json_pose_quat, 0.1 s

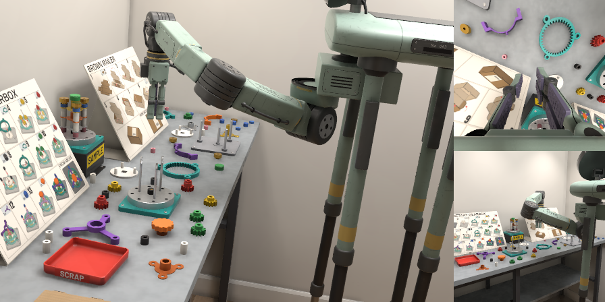R 665 -38 154, 0 0 -100, -35 94 0, 26. Base. Camera 333 1590 600, 7 -95 -31, -99 -10 10
{"arm": {"position": [0.665, -0.038, 0.154], "rotation": [0.001, -0.179, 0.984, -0.001], "gripper": 0.026}, "base": [0.000, 0.000, 0.000]}

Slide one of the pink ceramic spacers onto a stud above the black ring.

{"base": [0.007, -0.031, -0.046]}
